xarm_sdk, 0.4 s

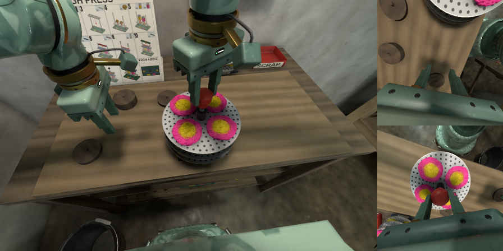R 436 -70 200, -1 0 -100, -50 86 0, 40. L 433 149 145, 0 0 -100, -100 -1 0, 44. Base. Head -7 56. Camera 206 -8 429, 55 -7 -83, -12 -99 0
right.set_servo_cartesian([435.6, -69.6, 199.6, -180.0, -0.4, -149.7])
right.set_gripper_position(306)
left.set_servo_cartesian([432.8, 149.3, 144.6, -180.0, 0.1, -89.4])
left.set_gripper_position(338)
base.move(0.0, 0.0, 0.0)
head.move(-6.9, 56.2)

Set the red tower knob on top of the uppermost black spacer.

right.set_servo_cartesian([435.7, -70.5, 190.9, -179.9, -0.4, -149.7])
right.set_gripper_position(232)
left.set_servo_cartesian([432.8, 149.2, 144.5, -179.9, 0.0, -89.4])
base.move(-0.1, 0.0, 0.0)
